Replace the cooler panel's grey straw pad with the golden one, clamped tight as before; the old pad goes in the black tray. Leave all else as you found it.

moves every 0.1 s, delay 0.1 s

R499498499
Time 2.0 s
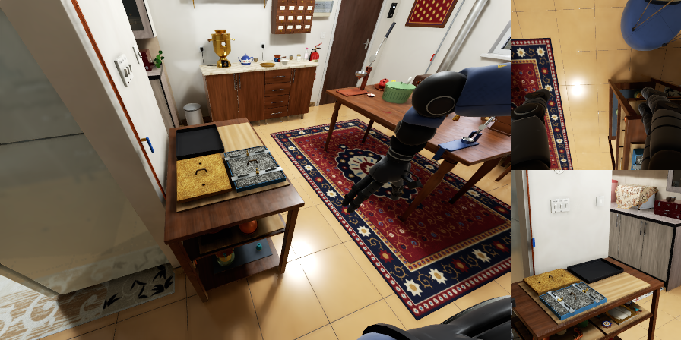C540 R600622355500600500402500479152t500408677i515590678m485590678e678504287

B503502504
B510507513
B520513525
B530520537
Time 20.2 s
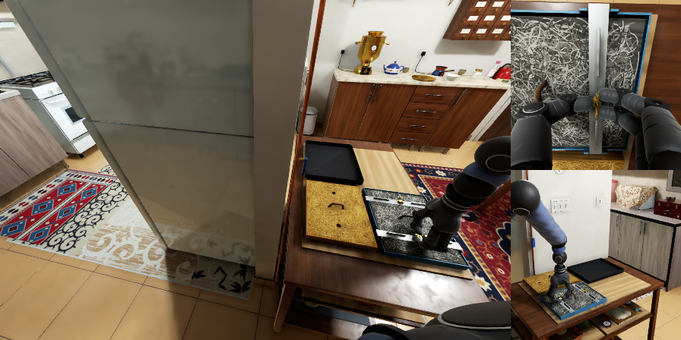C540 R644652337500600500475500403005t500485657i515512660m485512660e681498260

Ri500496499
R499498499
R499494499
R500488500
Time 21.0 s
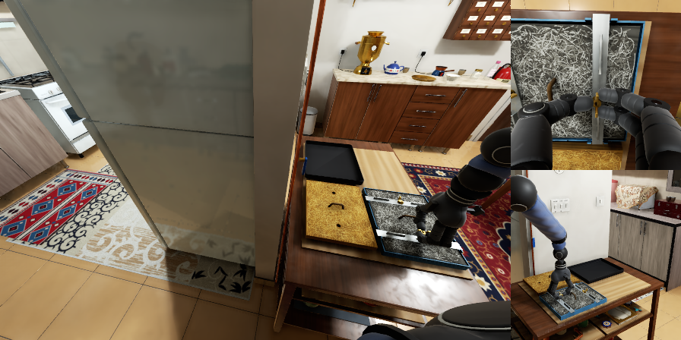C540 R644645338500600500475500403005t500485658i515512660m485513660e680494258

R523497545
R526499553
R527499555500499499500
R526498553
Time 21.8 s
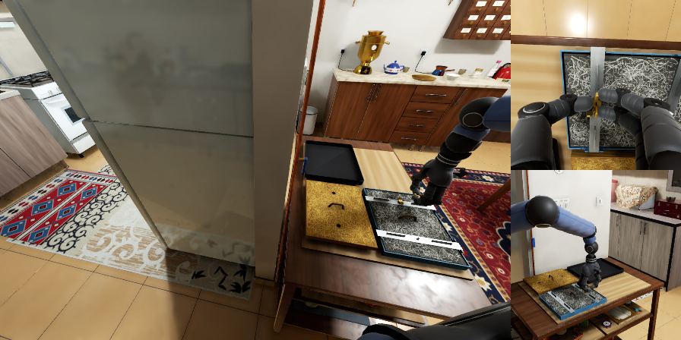C540 R664643377499600499476499403005t500485658i515512660m485513660e683512279

R513499525
R512499522
R511498522
R511497522
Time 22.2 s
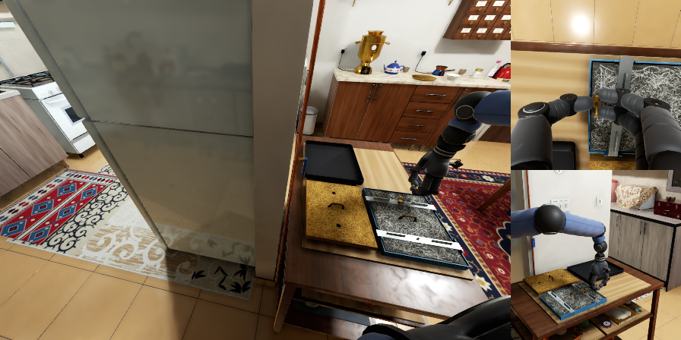C540 R670643389499600500477500403005t500485658i515512660m485513660e683520286

R511498522e486489528
R512499524e480479532
R513499526501499500500e476476536
R513498526e474478537
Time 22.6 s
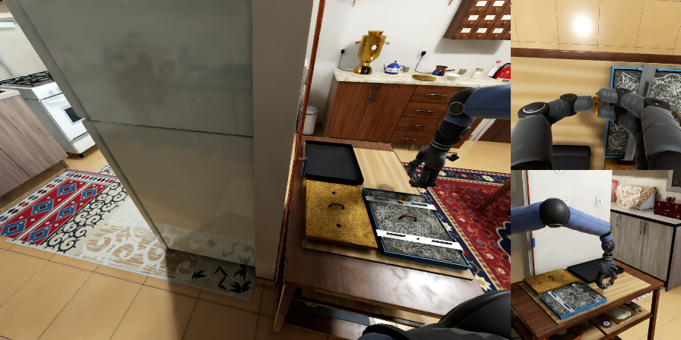C540 R676643400500600500477500403005t500485658i515512660m485513660e676514298

R513504526e472484540
R514515525e471492543
R513523522e474502541
R508527514
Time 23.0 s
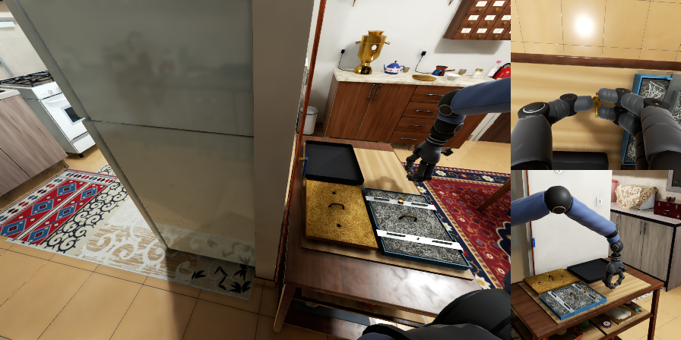C540 R682647412500600499478499402005t500485658i515512660m485513660e664505315

R504527505
R502519499
R499509498t500503499i500498499m500497499
R499502498t500501500i500499500m500499500
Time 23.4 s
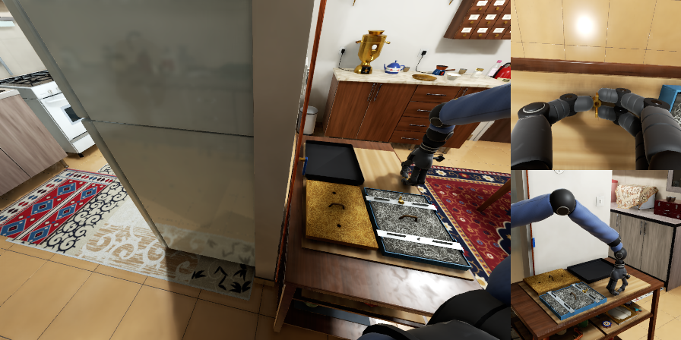C540 R684658416500600500479500402005t500485658i515512660m485513660e660510322

Rt500499500i500501500m500501500
R499499498t500497500i500503500m500503500
Rt500496500i500504500m500504500
Rt500495500i500508500m500506500
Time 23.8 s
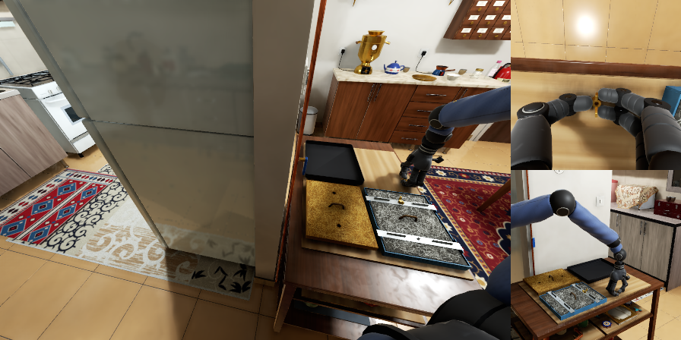C540 R684659416500600500479500402007t500483659i515512660m485514660e661510322

Rt500495500i500508500m500506500
Rt500495500i500507500m500506500
Ri500505500
Ri500503501
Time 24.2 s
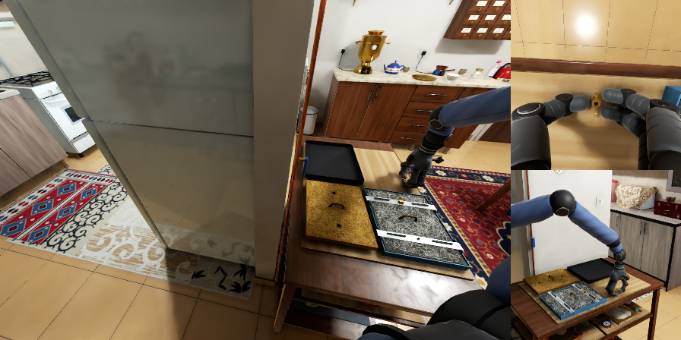C540 R684659416500600500479500402019t500478658i515520659m485519660e661510322

Rt500499501
Rt500501501i500502501
Rt500504500i500499500m500499500
Rt500506498i500498499m500497499
Rt500506498i500496499m500496499
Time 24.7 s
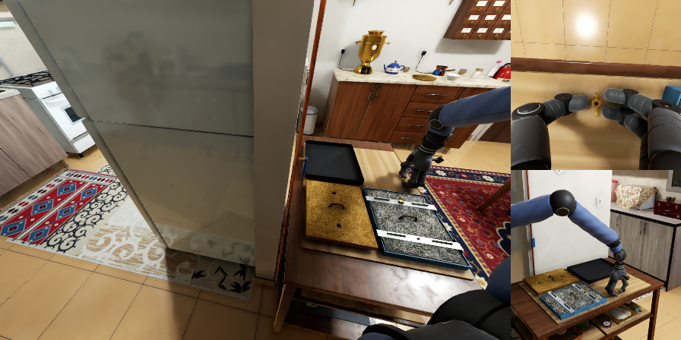C540 R684659416500600501479500402021t500478658i515522660m485521660e661510322

R499496499t500503499i500498500m500498500
R499489499t500494508i500504505m500506507
R499480499t500478517i500517514m500516513
R498472498t500472517i500522515m500527517
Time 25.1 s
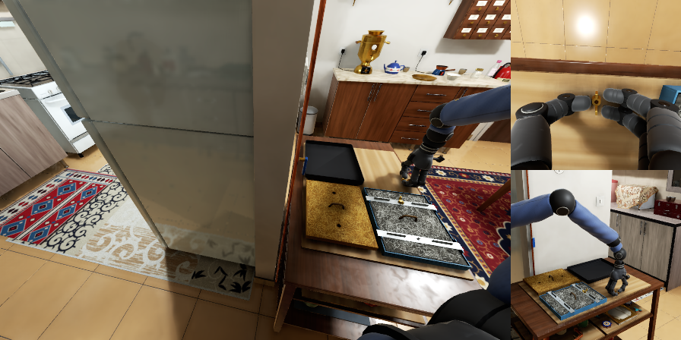C540 R684657416500600500479500402020t500479662i515522662m485522663e661509322

R497468497500501500500t500478511m500522512
R494468493499504500500i500513506m500514506
R489471486499508500500t500496501i500508504
R481476477500514500500
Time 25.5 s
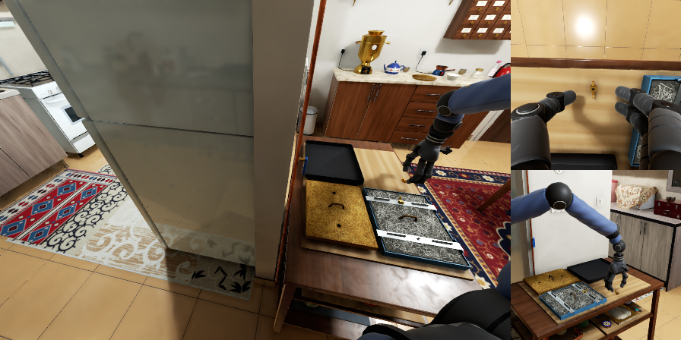C540 R682644414500600500474500403069t500453677i515544676m485546678e661502317

R475483469500519500500t500498499
R469490463499523500500e506485477
R465496458499526500500e494472485
R463498456499527500500e495475483
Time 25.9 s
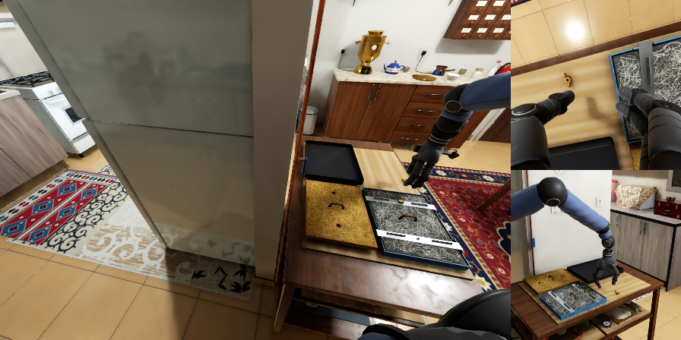C540 R671639400500600501446501416073t500451676i515547678m485547678e666496304

R463498454499528501500e507491475
R466498457499527501500
R470499461499524501500
R476500471499518501500e515514482
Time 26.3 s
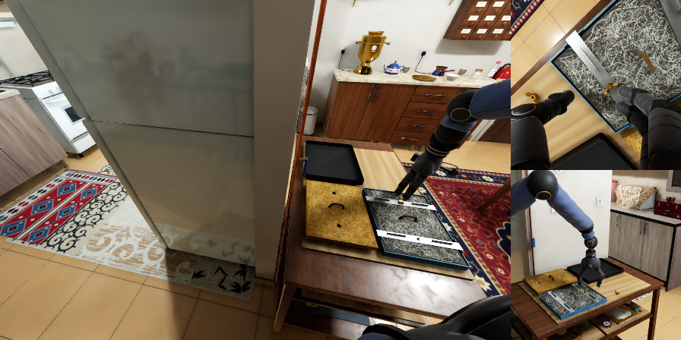C540 R656638382500600501417501445073t500451676i515547678m485547678e669489291

R484499481499511500500e512514489
R491498490499505500500
hold
R499499499
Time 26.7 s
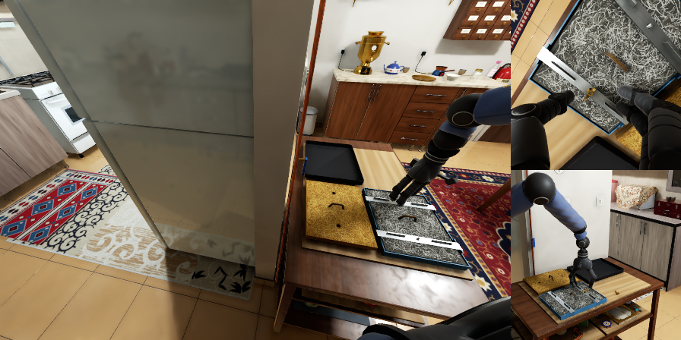C540 R650639375500600501409501458073t500451676i515547678m485547678e673492284

hold
hold
R498501496
R495505492500501500500
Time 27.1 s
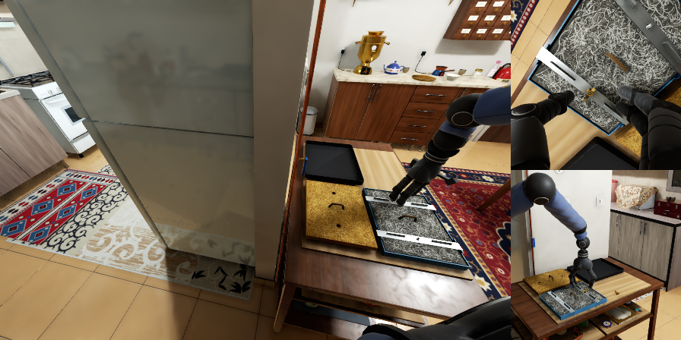C540 R650639375500600500409500458073t500451676i515547678m485547678e673492285

R494508491
R495510493
R496511498
R496510503
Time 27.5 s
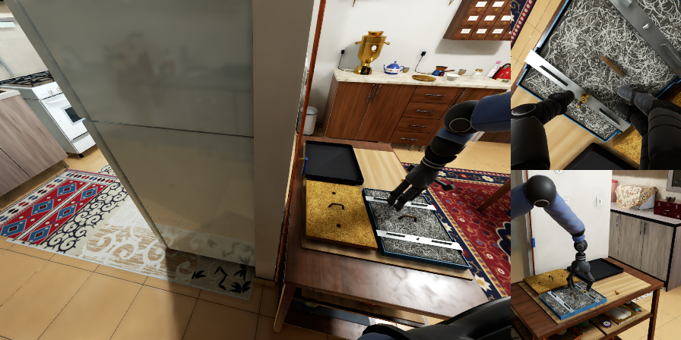C540 R648644372500600500409500459073t500451676i515547678m485547678e674494284

R493505509
R489500513
R485498512
R482497507
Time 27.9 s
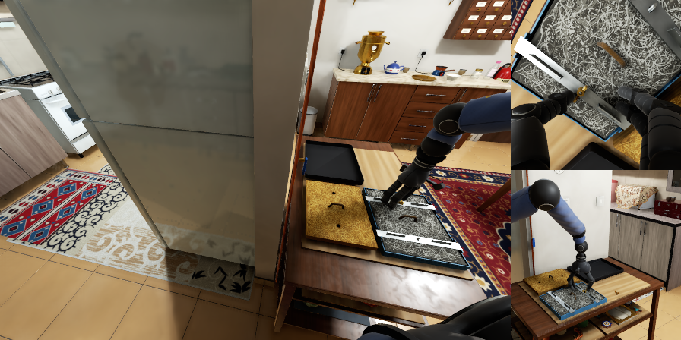C540 R645646376500600500409500459074t500450676i515547678m485547678e674498289

R481497499
R481498492
R485498487t500503500
R491498482t500504500
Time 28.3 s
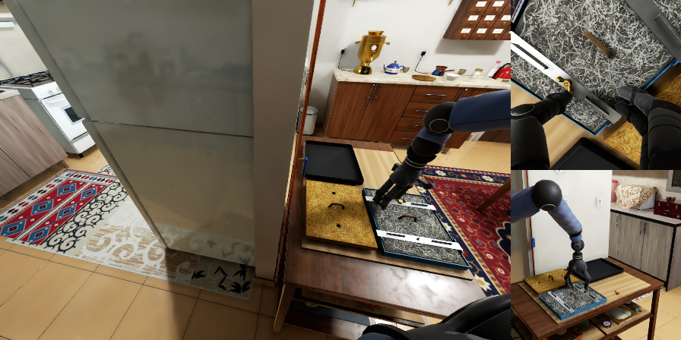C540 R637646376500600500409500458076t500448676i515547678m485547678e673499292

R498498480t500505501
R505499480
R512499485
R517498490
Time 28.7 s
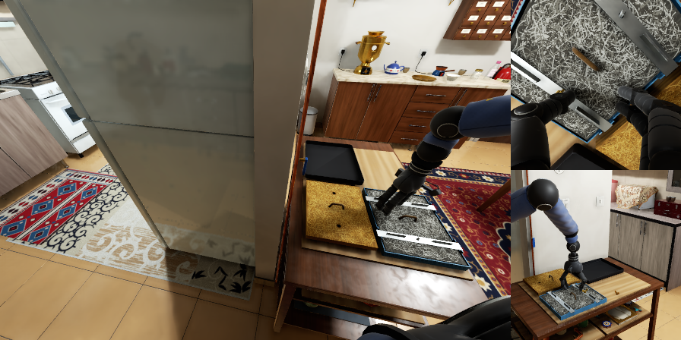C540 R637646368500600501409500458071t500454677i515547678m485547678e675498286

R519498498e500498496
R517499505t500497500e499500502
R513499512t500496499
R508498517t500495499
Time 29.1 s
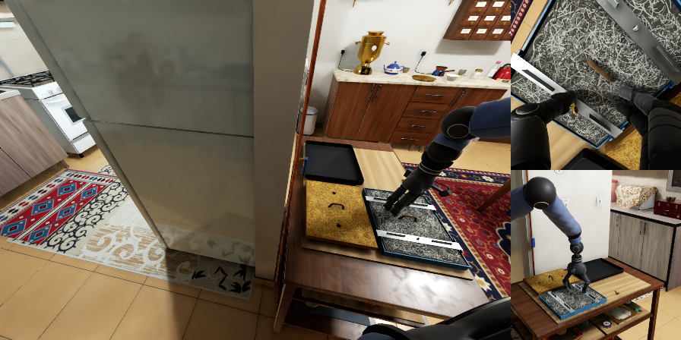C540 R645646369500600500409500458069t500455677i515547678m485547678e675496284

R501498518t500495500
R493498517t500495500
R487498513
R482498507
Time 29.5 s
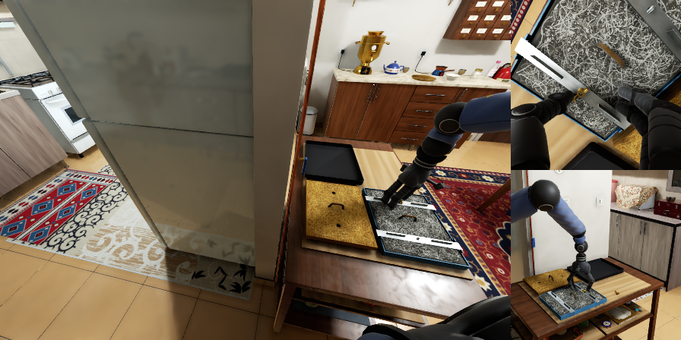C540 R645646376500600500409500459075t500449677i515547678m485547678e674498289

R480498500
R481498493t500502500
R485498486t500504500
R490498482t500505500
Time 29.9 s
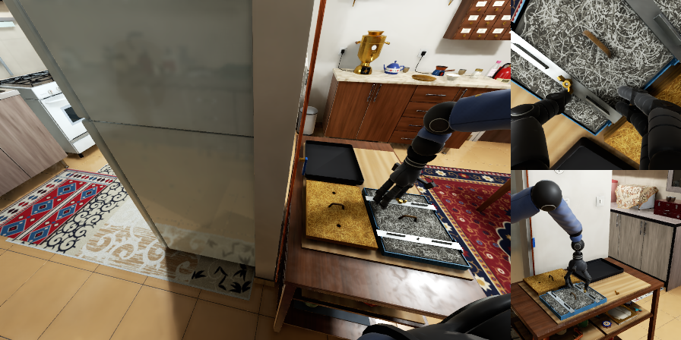C540 R637646376500600500409500459078t500446676i515547678m485547678e674499292

R498498480t500506500
R505498480t500506500
R512499484
R516499490
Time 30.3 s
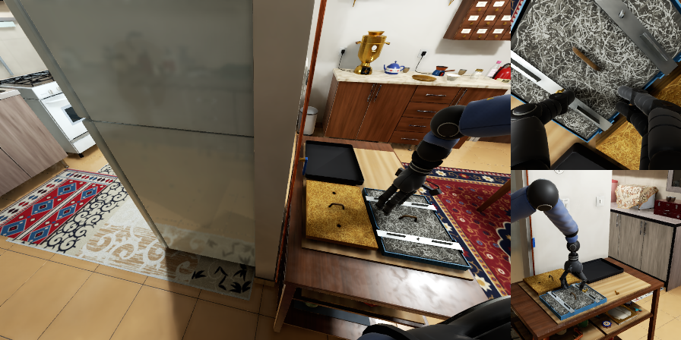C540 R637645368500600501409500458071t500453676i515547678m485547678e675498286

R519499498t500499500
R518498505t500497500e499500501
R514498511
R508498516t500495501
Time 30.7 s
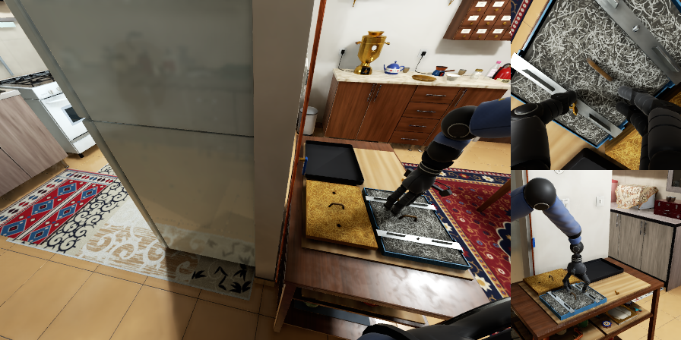C540 R645645369500600500409500458069t500455676i515547678m485547678e676496283

R500498518t500494501
R494499517
R488498514t500496500
R482498508
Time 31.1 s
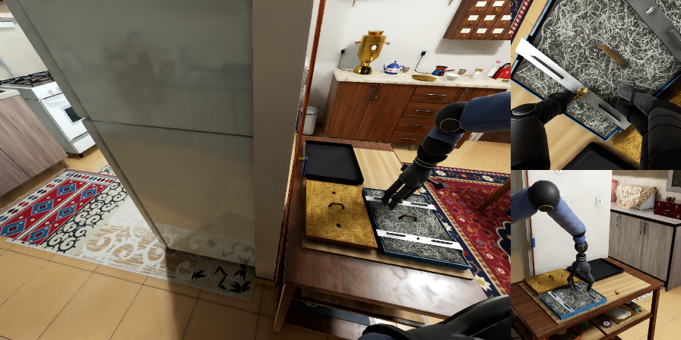C540 R645645376500600500409500459076t500449677i515547678m485547678e675499288

R480498500
R481498493t500503500
R485498486
R490498482t500505500
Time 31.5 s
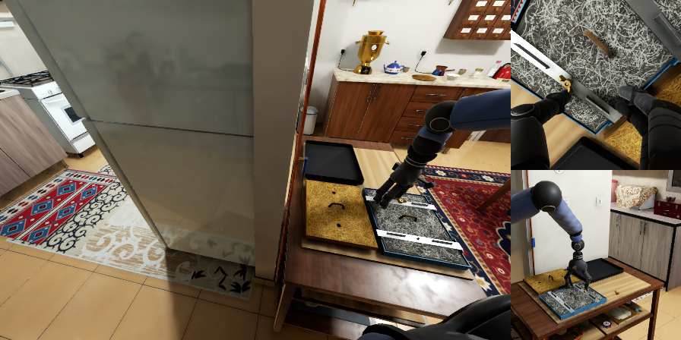C540 R637645376500600500409500459079t500446677i515547678m485547678e674499291

R497498480t500506499
R504499480t500506499
R505499486t500504499
hold
